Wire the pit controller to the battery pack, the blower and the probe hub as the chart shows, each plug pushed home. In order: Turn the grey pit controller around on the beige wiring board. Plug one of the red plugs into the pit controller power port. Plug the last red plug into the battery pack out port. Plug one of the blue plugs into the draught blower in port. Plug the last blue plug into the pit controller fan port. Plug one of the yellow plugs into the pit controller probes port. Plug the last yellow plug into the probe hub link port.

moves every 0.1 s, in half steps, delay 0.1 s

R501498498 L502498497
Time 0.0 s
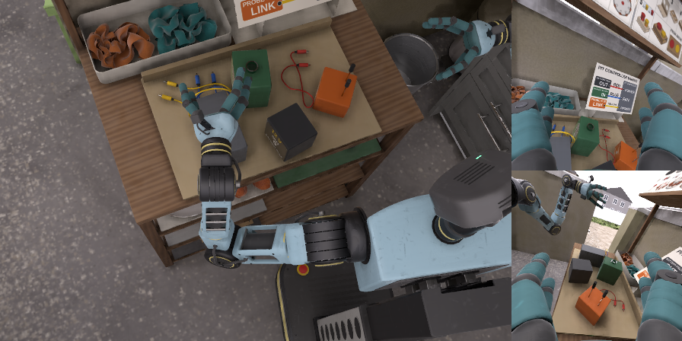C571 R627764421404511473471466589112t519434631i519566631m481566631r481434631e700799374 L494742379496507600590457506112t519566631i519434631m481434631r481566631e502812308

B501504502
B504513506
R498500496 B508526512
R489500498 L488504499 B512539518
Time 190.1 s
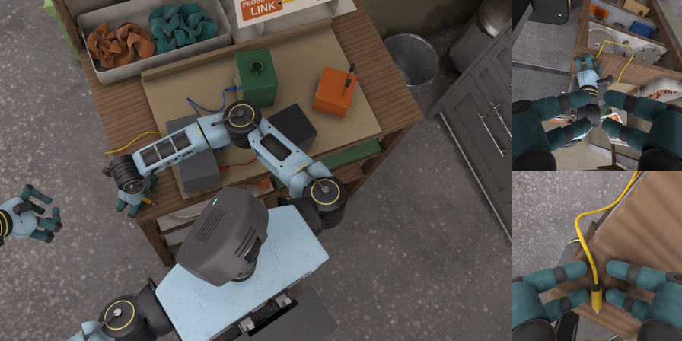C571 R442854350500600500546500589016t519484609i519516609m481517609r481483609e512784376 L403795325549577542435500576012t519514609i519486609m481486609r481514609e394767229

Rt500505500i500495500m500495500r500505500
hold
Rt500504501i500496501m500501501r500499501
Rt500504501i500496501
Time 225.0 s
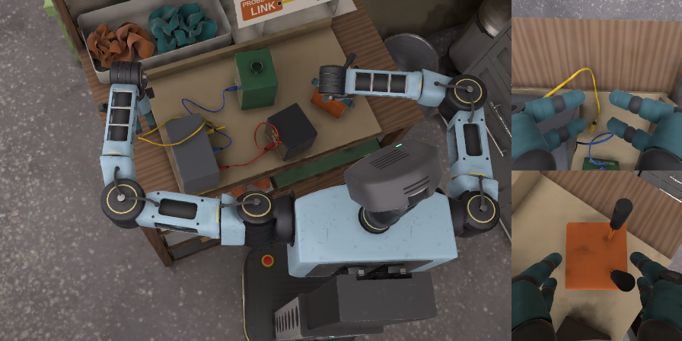C571 R578820424525588540584501445076t518453632i519545632m481558633r481443633e639766388 L443826398501600500460501592023t518520609i519481609m481480609r481520609e449769321

R548440487494436506500t500503493i500497488m500500497r500501497 L507538495502490501500
R567470484494410508500t500506482i500499481m500505495r500495494
R578490480497394510500t500513482m500499497r500502497
R581498479503388511500t501511485i500492486m500493494r500508491
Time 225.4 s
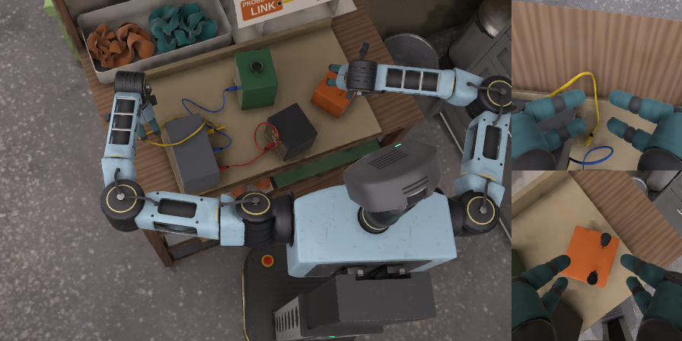C571 R585810422506590543598503481051t517466622i519533621m481547632r481454631e654761385 L444833397501600500454500589023t518520609i519481609m481480609r481520609e449770321

R579502479511388510500t501507491i500494491m500487485r500516482 L502498496
R577502478519390510500t500508495i500493494m500484482
R577500478528392510500t500510498i500492497m500486484r500512486
R574504480532400512500t500510499i500490499m500491489r500508491
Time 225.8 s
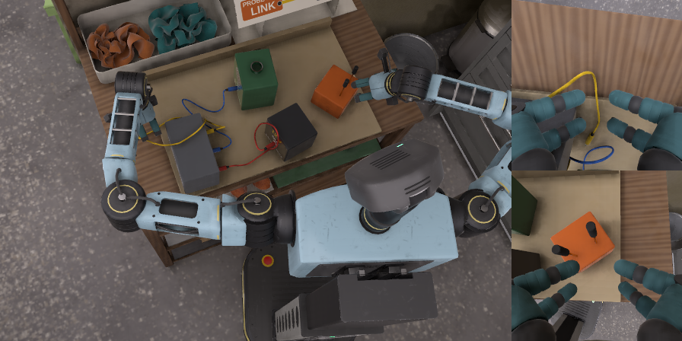C571 R597810419472586542589507546031t519477610i519524610m481533618r481469616e681765370 L444833397501600500454500589023t518520609i519481609m481480609r481520609e449770320

R563510484530418511500t500505500i500495500m500492493r500508494
R546512490524442510500t500504500i500495500m500492496r500508497
R525510495513468505500i500496500m500491498r500509498
Rt500502500m500491499r500506499
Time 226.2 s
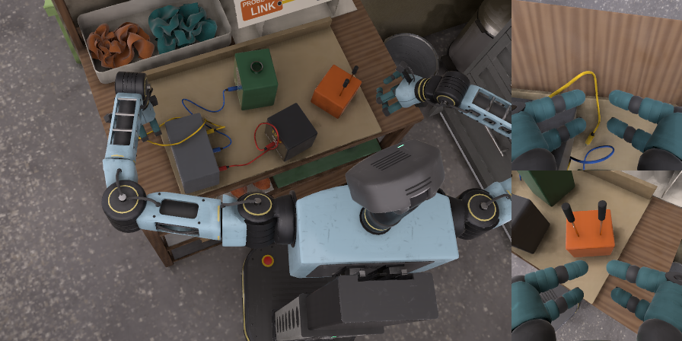C571 R607811416448577537558500581017t519484609i519517609m481523610r481478610e696769351 L445833397501600500454500589023t518520609i519481609m481480609r481520609e449770320

Rm500494500r500505500
Rm500495500r500505500
Rt500506496i500491494m500492494r500509494
Rt500501500i500499500m500498500r500502500
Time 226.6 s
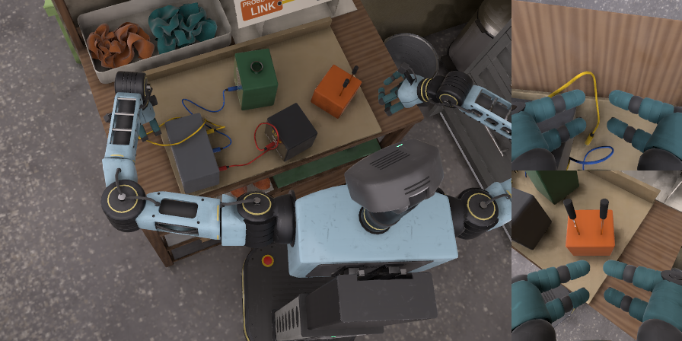C571 R607811416447577536556499583010t519487609i519513609m481514609r481486609e697770349 L444833397501600500454500589023t518520609i519481609m481480609r481520609e449770320

Rt500499500i500501500
R502500496t500497502
hold
Ri500501501
hold
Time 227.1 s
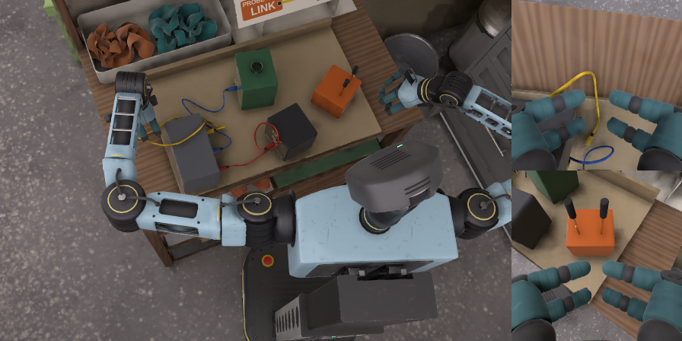C571 R607811416447577536556499583011t519486609i519514609m481514609r481486609e697770349 L444833397500600500454500589023t518520609i519481609m481480609r481520609e449770320

hold
L501518498
L499538497
L499556497500498500500
L500560496
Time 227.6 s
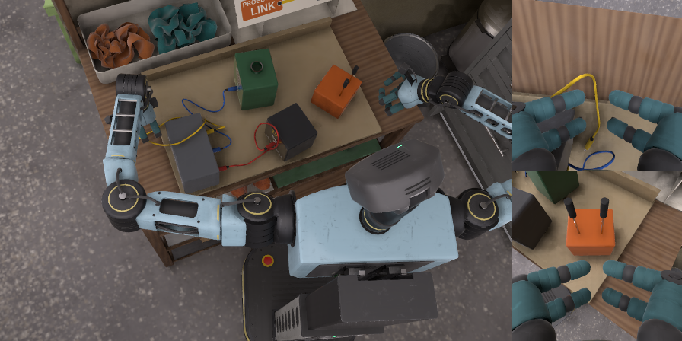C571 R607811416447577536556499583012t519486609i519514609m481514609r481486609e697770349 L444839397501600500454500589023t518520609i519481609m481480609r481520609e449771321

L500556496
L502550496
L502542496
L502534496
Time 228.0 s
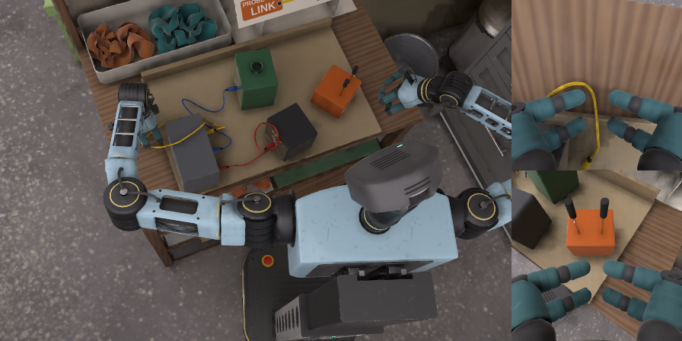C571 R607811416447577536556499583012t519486609i519514609m481514609r481486609e697770349 L444847397501600500454500589023t518520609i519481609m481480609r481520609e449772322

L501522498
hold
hold
hold
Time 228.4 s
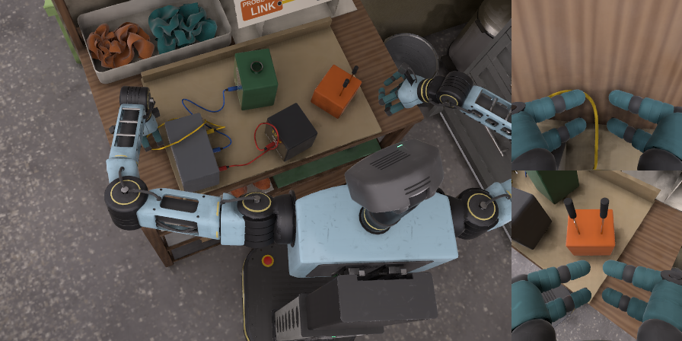C571 R607812416447577536556499583012t519486609i519514609m481514609r481486609e697770349 L444851397501600500454500589023t518520609i519481609m481480609r481520609e449774323

hold
L501502498t500495500i500505500m500505500r500495500
L501508498
Lt500495500i500505500
Lt500495500i500505500m500505500r500495500
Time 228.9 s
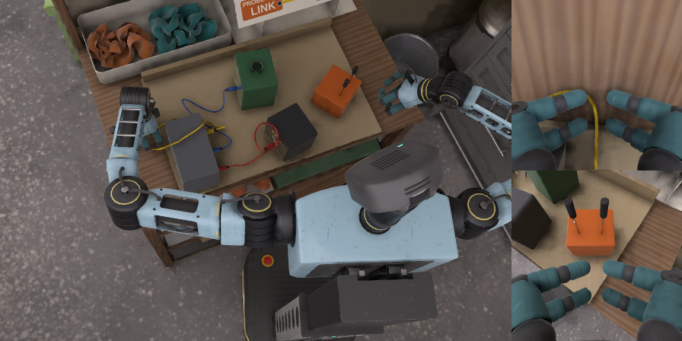C571 R607811416447577536556499583012t519486609i519514609m481514609r481486609e697770349 L444852397501600500454500589017t518517609i519483609m481483609r481517609e449774323

Lt500495500i500505500m500505500r500495500
Lt500495500i500505500m500505500r500495500
Lt500495500i500505500m500505500r500495500
Lt500495500i500505500m500505500r500495500
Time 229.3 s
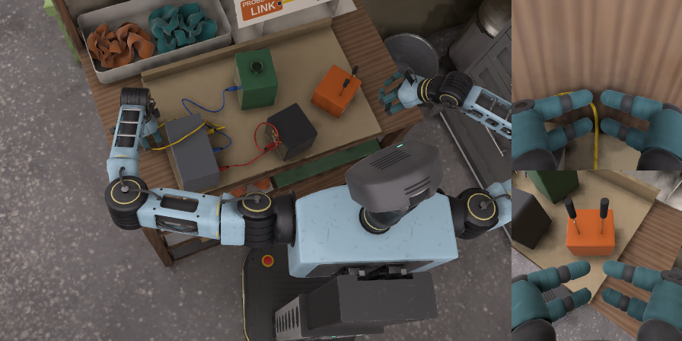C571 R607811416447577536556499583012t519486609i519514609m481514609r481486609e697770349 L444852397501600500454500589006t518511609i519489609m481488609r481512609e449774323

Lt500495500i500505500m500505500r500495500
Lt500495500i500505500m500505500r500495500
Lt500495500i500505500m500505500r500495500
Lt500494500i500506500m500505500r500495500
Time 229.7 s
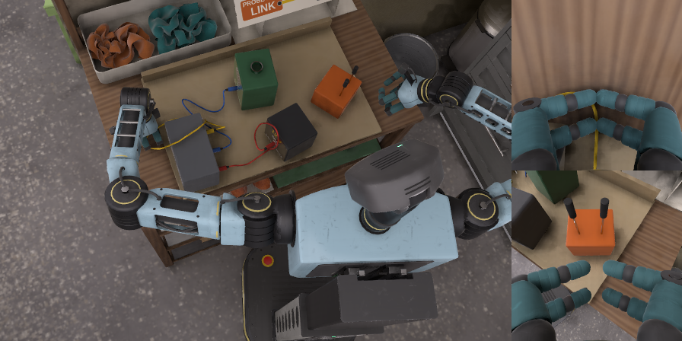C571 R607812416447577536556499583012t519486609i519514609m481514609r481486609e697770349 L444852397501600500454500589000t518506610i519493610m481493609r481507609e449774323

Lt500495499i500506499m500506499r500494499
Lt500498498i500503497m500502498r500498498
Lt500495495i500508494m500506495r500494495
Lt500492493i500511490m500510491r500490491
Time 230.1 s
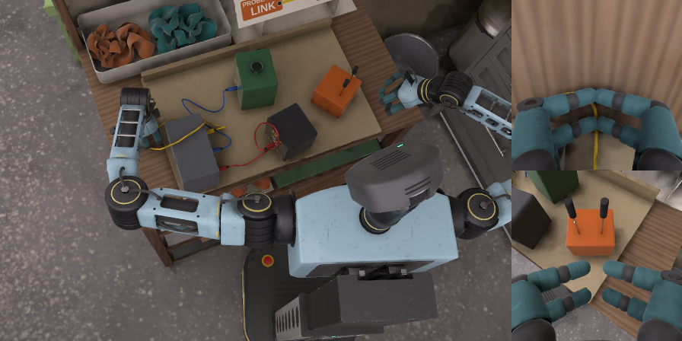C571 R607811416447577536556499583012t519486609i519514609m481514609r481486609e697770349 L444852397501600500454500589000t519504612i519493612m481494612r481506612e449774323

Lt500490492i500515488m500514489r500486489
hold
hold
L489498492500496500500
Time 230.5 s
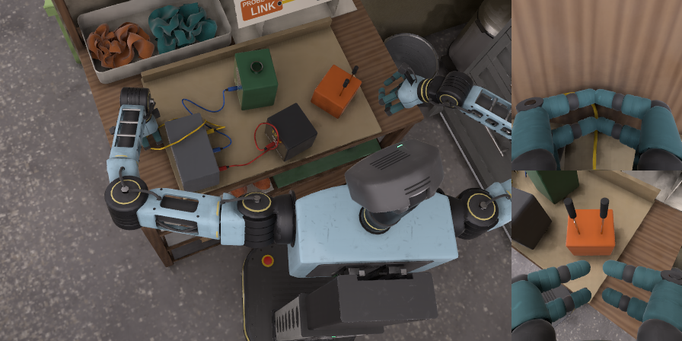C571 R607812416447577536556499583012t519486609i519514609m481514609r481486609e697770349 L444852397501600500454500589000t519503610i519493611m481494611r481506610e449774323

L476498485500490500500
L466496480500482500500
L463496476500476500500
L466494475500470500500
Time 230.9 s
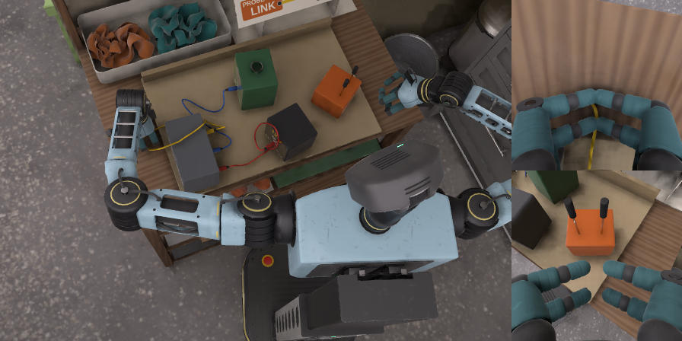C571 R607812416447577536556499583012t519486609i519514609m481514609r481486609e697770349 L441852395501600500449500586000t519503610i519493611m481494611r481506611e449773322

L469494477499470502500
L482496483499478502500
hold
L500498496500496500500
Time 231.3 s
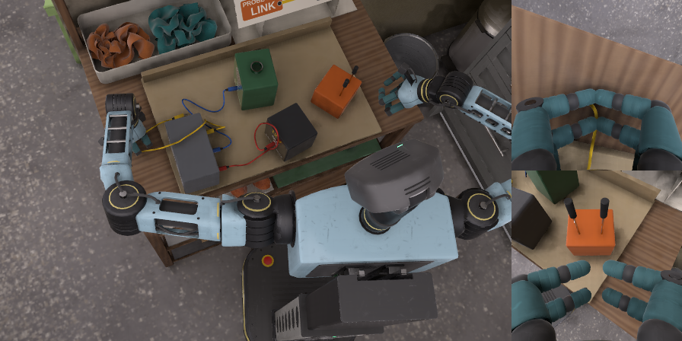C571 R607811416447577536556499583012t519486609i519514609m481514609r481486609e697770349 L435851391500600500436500577000t519503610i519493611m481494611r481506611e449772320

hold
hold
hold
hold
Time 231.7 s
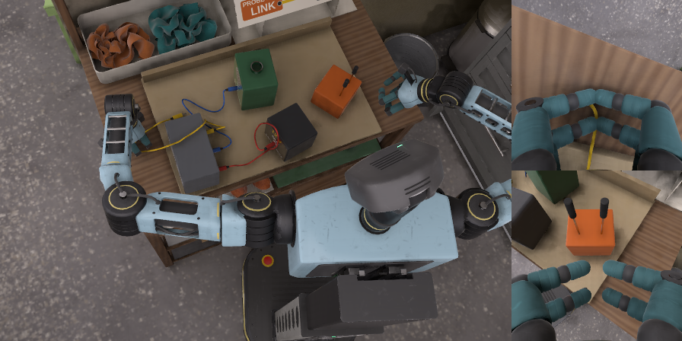C571 R607811416447577536556499583012t519486609i519514609m481514609r481486609e697770349 L435851391500600500434500575000t519503610i519493611m481494611r481506611e449772320

hold
hold
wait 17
L486498509
L473498517
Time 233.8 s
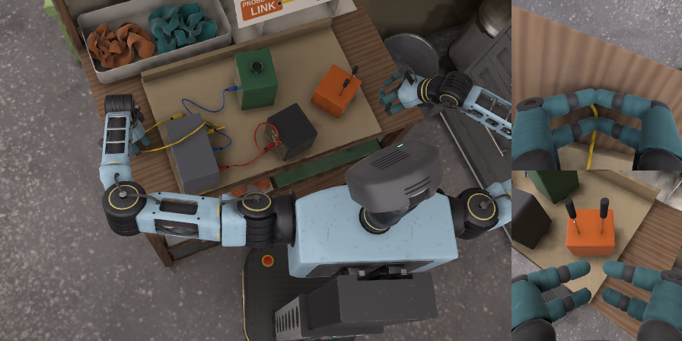C571 R607811416447577536556499583012t519486609i519514609m481514609r481486609e697770349 L435851391500600500434500576000t519503610i519493611m481494611r481506611e449772320

L462498525
L459500526
L458500528502502501500
L460498529
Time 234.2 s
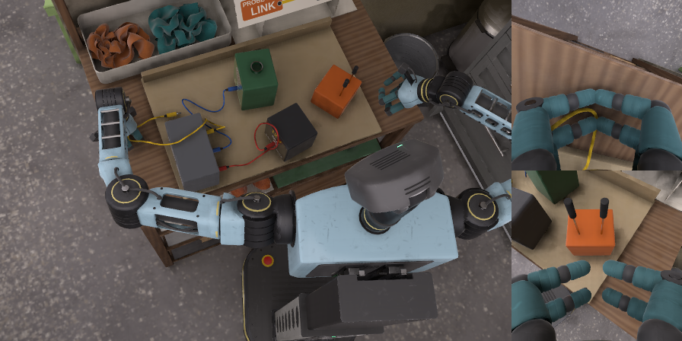C571 R607812416447577536556499583012t519486609i519514609m481514609r481486609e697770349 L429852395501600500434501576000t519503610i519493611m481494611r481506611e450774324

L462498530501504503500
L462498530
L464500531501504503500
L464500529
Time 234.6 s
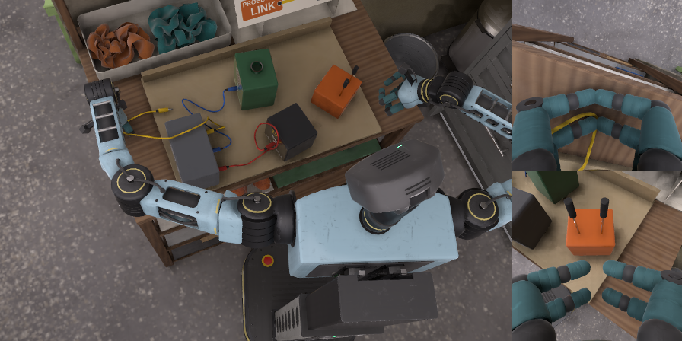C571 R607811416447577536556499583012t519486609i519514609m481514609r481486609e697770349 L422851401501600500436501577000t519503610i519493611m481494611r481506611e452778332

L476500519
L488500510502502501500
hold
hold
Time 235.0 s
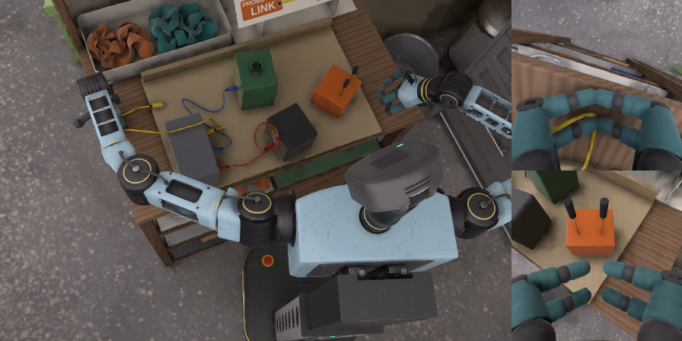C571 R607812416447577536556499583012t519486609i519514609m481514609r481486609e697770349 L418852404501600500437500578000t519503610i519493611m481494611r481506611e454780338

hold
hold
Lt500495494i500511491m500510491r500490491
Lt500505498i500500496m500499496r500501496
Lt500512499i500490498m500489498r500511498
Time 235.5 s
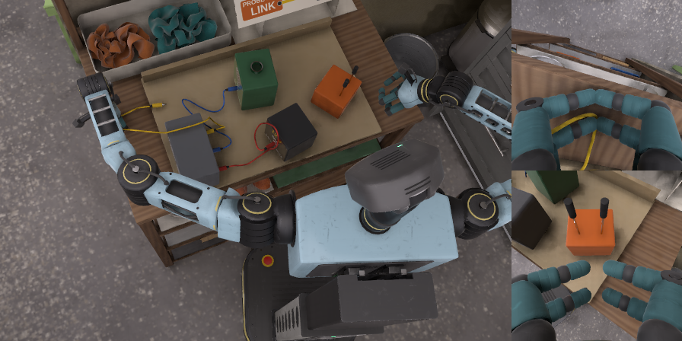C571 R607812416447577536556499583012t519486609i519514609m481514609r481486609e697770349 L418852404500600501437500578000t519503610i519493611m481494611r481506611e454780338

Lt500513499i500487499m500486499r500514499
Lt500512500m500485500
Lm500489500
Li500497500m500496500
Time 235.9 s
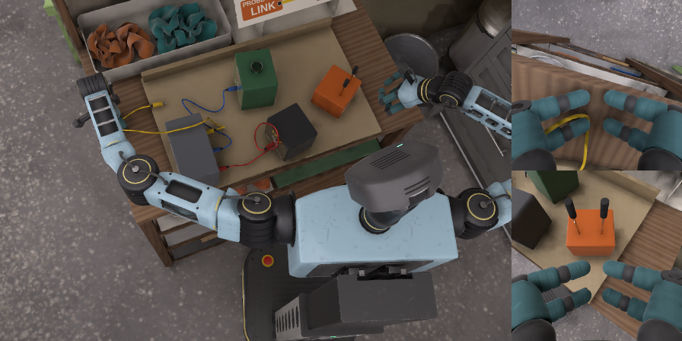C571 R607811416447577536556499583012t519486609i519514609m481514609r481486609e697770349 L418852404500600501437500578019t519518609i519482609m481481609r481518609e454780338

Lm500501500r500501500
hold
hold
L507492504
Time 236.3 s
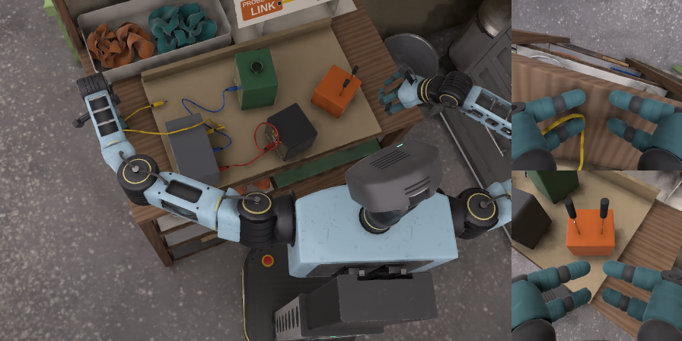C571 R607811416447577536556499583012t519486609i519514609m481514609r481486609e697770349 L418852404500600501437500578023t519520609i519481609m481479609r481520609e454780338

L511486513
L516474522
L515462524
L514452521
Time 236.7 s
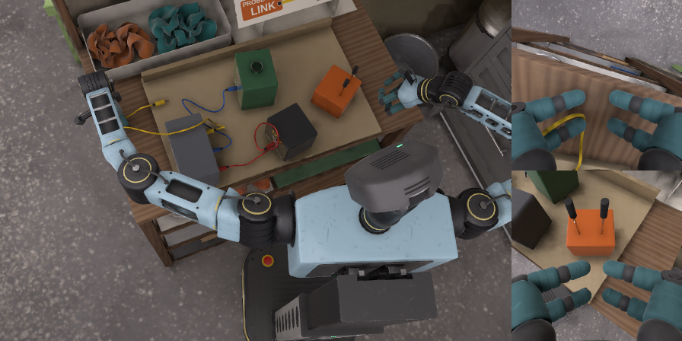C571 R607811416447577536556499583012t519486609i519514609m481514609r481486609e697770349 L419850406500600501437500578023t519520609i519481609m481480609r481520609e455780340

L513444518
L517440516
L523436512
L527438510
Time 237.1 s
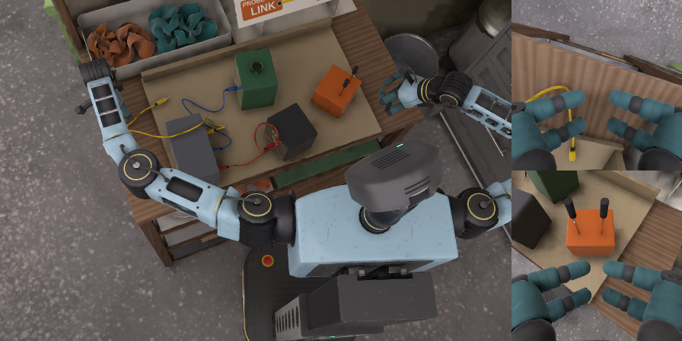C571 R607812416447577536556499583012t519486609i519514609m481514609r481486609e697770349 L421841410500600501437500578023t519520609i519481609m481480609r481520609e455778341

L528440508
L520456504
L512474502e500486504
hold
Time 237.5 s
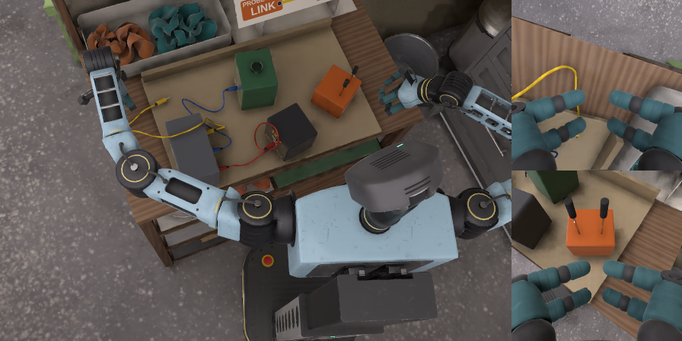C571 R607811416447577536556499583012t519486609i519514609m481514609r481486609e697770349 L425831412500600501437499578023t519520609i519481609m481480609r481520609e454775340

hold
hold
L527506505500510500500
L553512515500522500500
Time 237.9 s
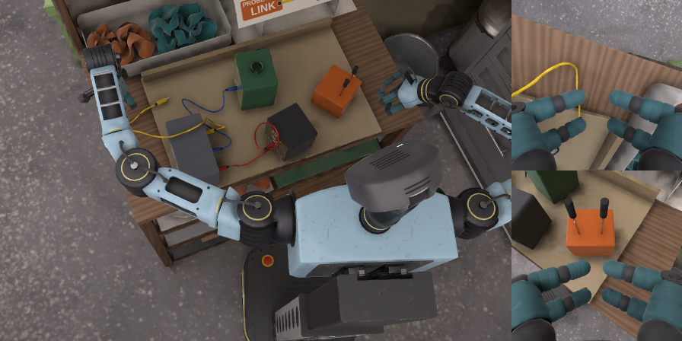C571 R607812416447577536556499583012t519486609i519514609m481514609r481486609e697770349 L425830412500600501437500578023t519520609i519481609m481480609r481520609e454774340

L583522523500534500500
L596524528500542500500
L591524525500538500500
L571518519500532500500
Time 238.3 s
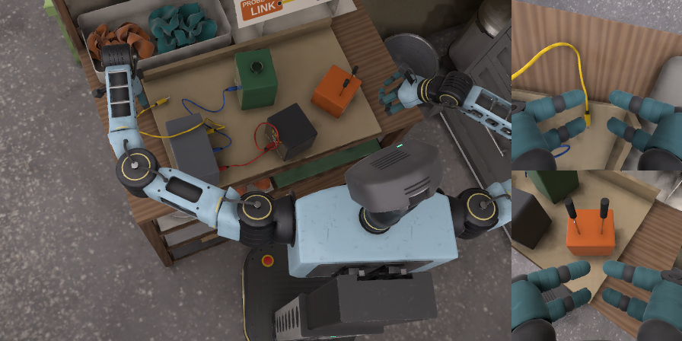C571 R607811416447577536556499583012t519486609i519514609m481514609r481486609e697770349 L437834416500600500451500587023t519520609i519481609m481480609r481520609e454775341

L545510510
hold
L507500499
hold
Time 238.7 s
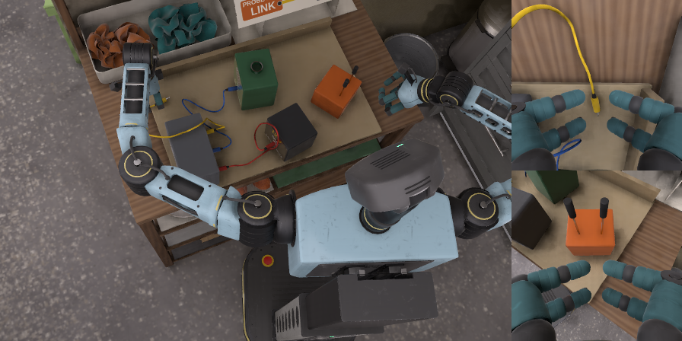C571 R607812416447577536556499583012t519486609i519514609m481514609r481486609e697770349 L446836419500600500464500593023t519520609i519481609m481480609r481520609e455776342

hold
L505514496500488500500
L508532493501474498500
L508548493499470497500
L508552493501474498500
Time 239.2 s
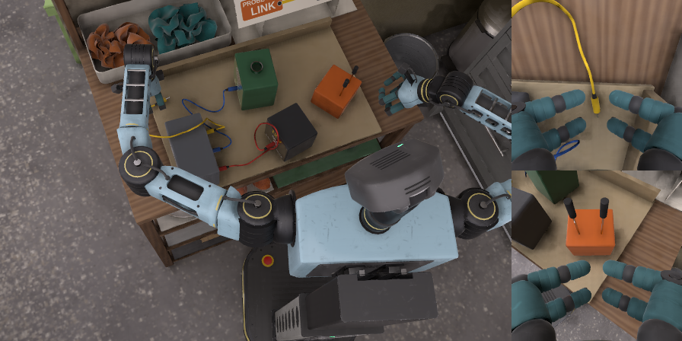C571 R607812416447577536556499583012t519486609i519514609m481514609r481486609e697770349 L447840418500600500456500590023t519520609i519481609m481480609r481520609e455778342

L505550496500484500500
L502544496
L502532496
L502522496
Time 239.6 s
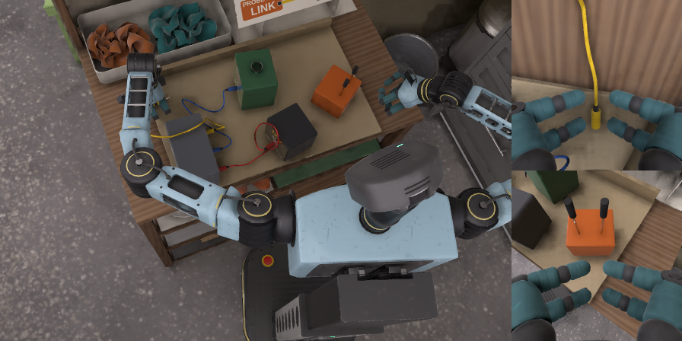C571 R607811416447577536556499583012t519486609i519514609m481514609r481486609e697770349 L447848418501600500448500585023t519520609i519481609m481480609r481520609e456780342

L504512497
hold
L501500498
hold
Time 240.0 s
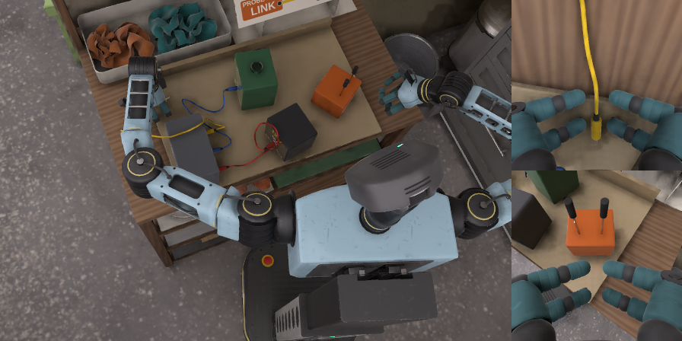C571 R607811416447577536556499583012t519486609i519514609m481514609r481486609e697770349 L448851418501600500448500585023t519520609i519481609m481480609r481520609e456780343

hold
L501502498
L501506498
hold
Lm500500501
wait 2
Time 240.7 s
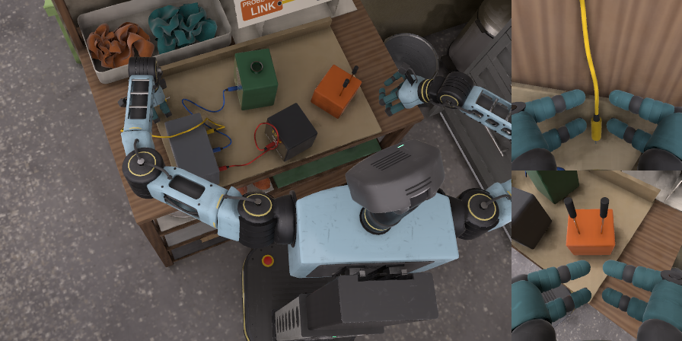C571 R607811416447577536556499583012t519486609i519514609m481514609r481486609e697770349 L448851418501600501448500585023t519520609i519481609m481481608r481519608e456781343

Lt500495500i500505500m500504501r500496501
hold
Li500505500m500504501r500496501
Lt500495500i500505500m500504501r500496501
Lt500495500i500505500m500504501r500496501
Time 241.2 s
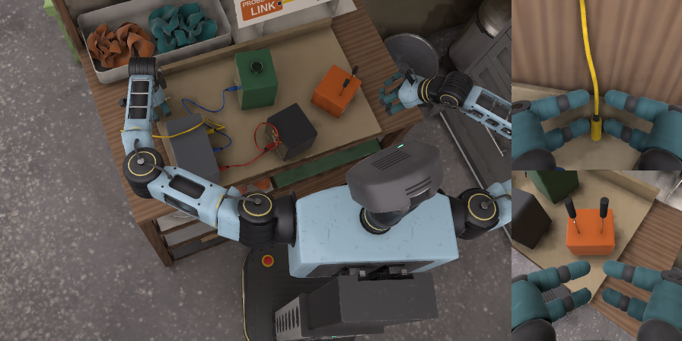C571 R607812416447577536556499583012t519486609i519514609m481514609r481486609e697770349 L448851418501600501448500585014t519515609i519485609m481485608r481515608e456781343

Lt500495500i500505500m500504501r500496501
Lt500495500i500505500m500501501r500499501
Lt500495500i500505500m500498501r500502501
Lt500495500i500505500m500498501
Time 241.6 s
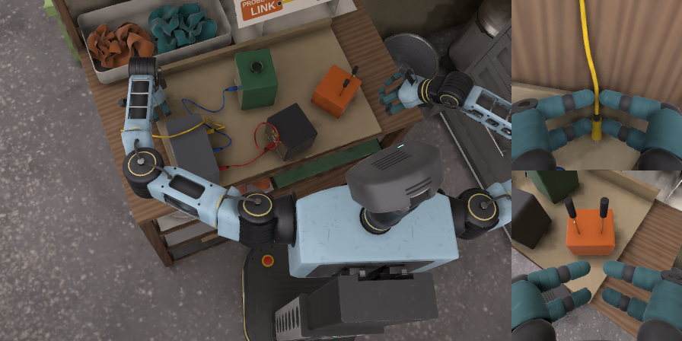C571 R607811416447577536556499583012t519486609i519514609m481514609r481486609e697770349 L448851418501600501448500585001t519509609i519491609m481488608r481513608e456781343

Lt500495500i500505500
Lt500499499i500502499m500500501r500499501
Lt500497497i500505496m500504499r500496499
Lt500495496i500508494m500506498r500494498
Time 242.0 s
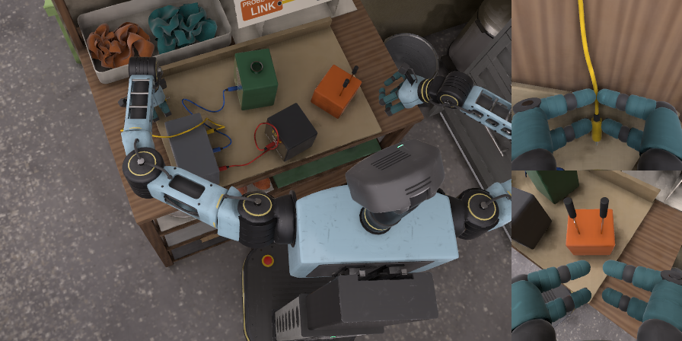C571 R607811416447577536556499583012t519486609i519514609m481514609r481486609e697770349 L448851418501600501448500585001t519508611i519491611m481487608r481513608e456781343

Lt500495496
hold
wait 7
L499494497
L499486497
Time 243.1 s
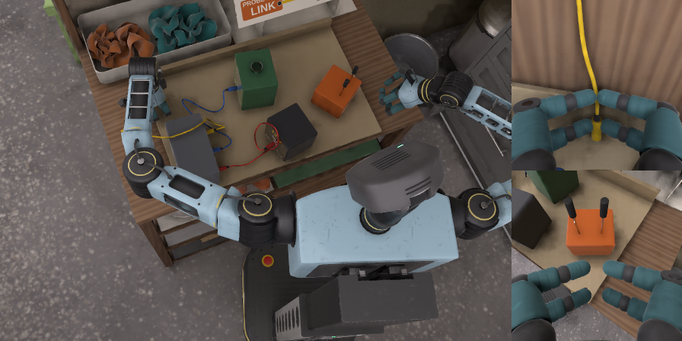C571 R607811416447577536556499583012t519486609i519514609m481514609r481486609e697770349 L448851418501600500448500585000t519508610i519492610m481489608r481512608e456781343

L499472497
L501458498
L501450498
L501450498
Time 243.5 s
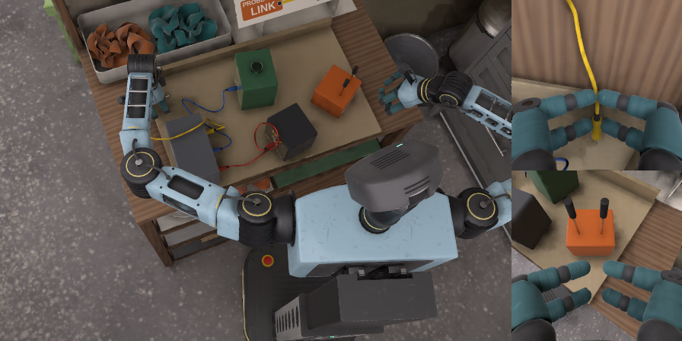C571 R607811416447577536556499583012t519486609i519514609m481514609r481486609e697770349 L448846418501600500448500585000t519508610i519492610m481489608r481512608e456780342

L501466498
hold
L501494498
hold
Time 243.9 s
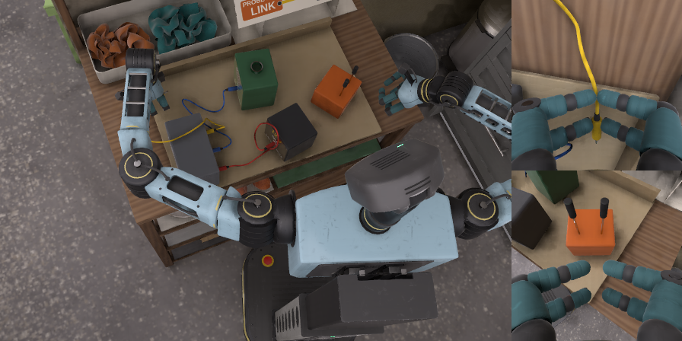C571 R607811416447577536556499583012t519486609i519514609m481514609r481486609e697770349 L447841418501600500448500585000t519508610i519492610m481489608r481512608e455778342

hold
L503468495500504500500t500493495i500510493m500508495r500492495
L504436493500506500500t500491493i500513489m500511492r500488492
L504406493500508500500
L505396491500510500500i500513489m500511492
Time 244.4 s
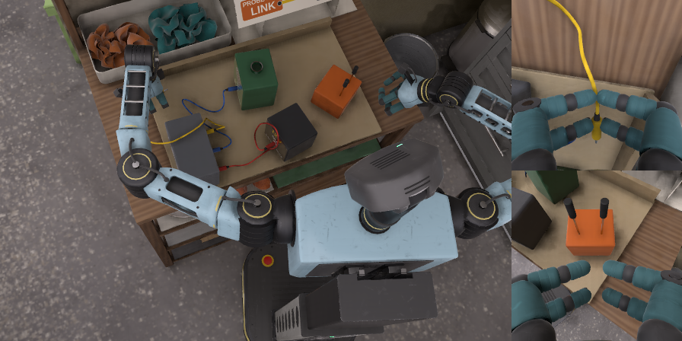C571 R607812416447577536556499583012t519486609i519514609m481514609r481486609e697770349 L448835417501600500450500586000t519507609i519492610m481489608r481511608e455777341

L505390491500512500500
L508390489498512499500r500489492
L517392484498514499500
L530396477498518499500
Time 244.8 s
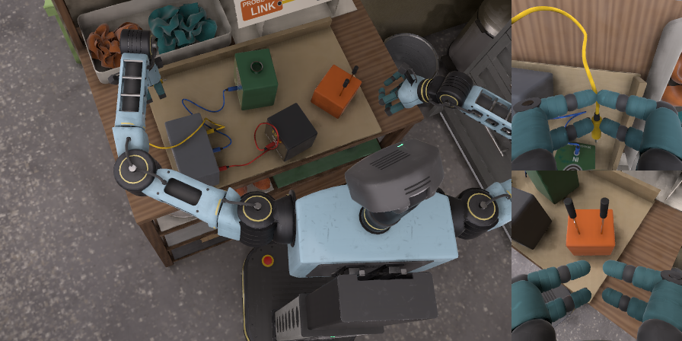C571 R607811416447577536556499583012t519486609i519514609m481514609r481486609e697770349 L448816416501600501455500590000t519507609i519492609m481489608r481511608e454772340

L548406469500524500500
L562418460500528500500
L573428455498530499500i500512491m500510493r500490493
L581436454498530499500t500494496i500509493m500507495r500493495
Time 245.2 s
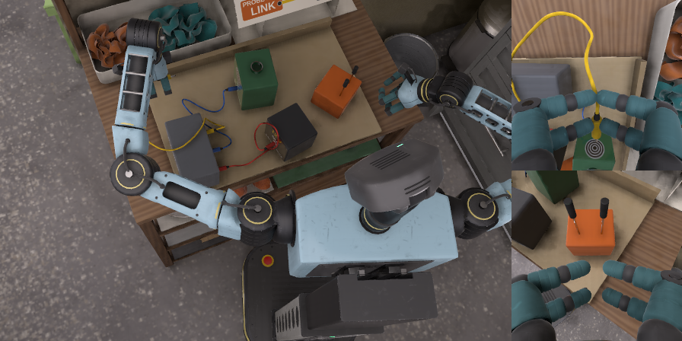C571 R607812416447577536556499583012t519486609i519514609m481514609r481486609e697770349 L457801411500600501468499595000t519507609i519492609m481489608r481511608e453769338

L589446459498530499500t500497498i500506496m500504498r500496498
L598458468498528499500i500505497m500503498r500497498
L605474481498526499500e508492523
L610490493498524499500e514492533
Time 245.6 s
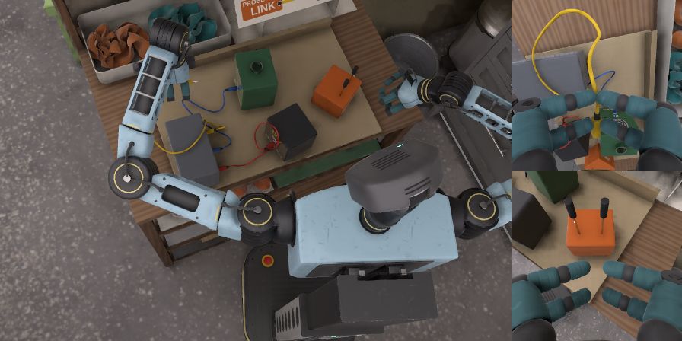C571 R607811416447577536556499583012t519486609i519514609m481514609r481486609e697770349 L472792405500600501485499599000t519507609i519492610m481489609r481511609e452767336

L613502501498522499500
L613508505499520497500
L613510508499520497500
L611510509499518497500e530490554
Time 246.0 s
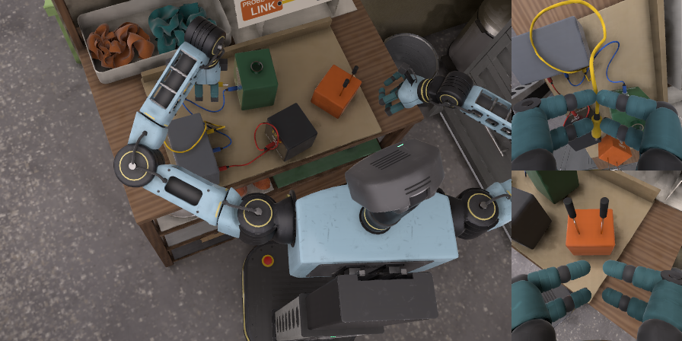C571 R607812416447577536556499583012t519486609i519514609m481514609r481486609e697770349 L493792406500600500499500600000t519507609i519492610m481489609r481511609e456766345

L601510506499516497500
L584506504499514497500
L554506501e519490528
L525502500
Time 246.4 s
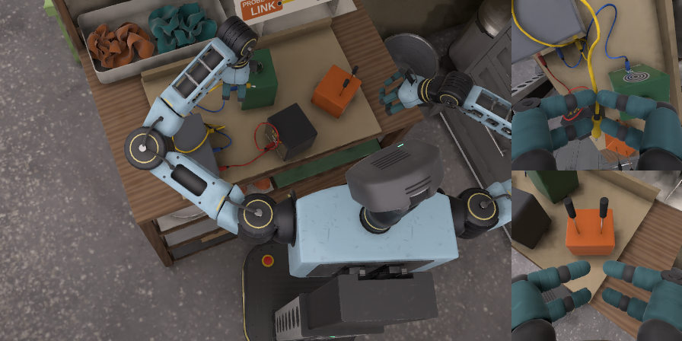C571 R607812416447577536556499583012t519486609i519514609m481514609r481486609e697770349 L507794407500600500507500600000t519507609i519492610m481489609r481511609e459765351

hold
hold
hold
hold
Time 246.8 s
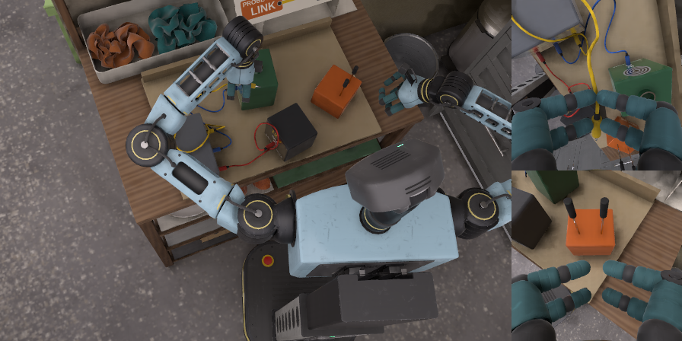C571 R607812416447577536556499583012t519486609i519514609m481514609r481486609e697770349 L509794407501600500508500600000t519507609i519492610m481489609r481511609e460764352

hold
hold
L499500497
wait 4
R481518506 L525508504500506500500
R461536513 L551520511500512500500
R439560522 L577532518500518500500
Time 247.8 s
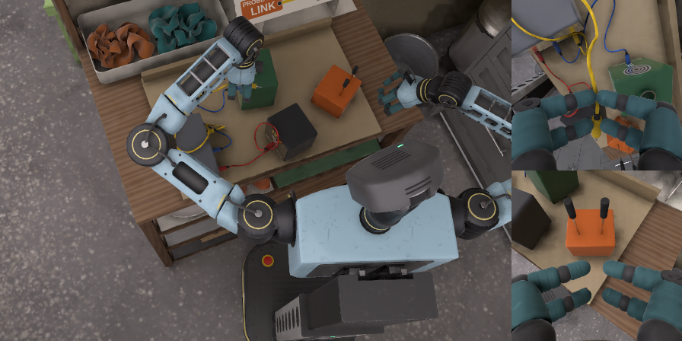C571 R606813416447577536556499583012t519486609i519514609m481514609r481486609e697770350 L510795407501600500510500600000t519507609i519492610m481489609r481511609e461764353

R428572530500502500500e453520572 L590536523499520497500
R426576529 L596538524500520496500
R433572524502502501500 L597538522500522496500
R455560512502502501500 L595540525500522496500
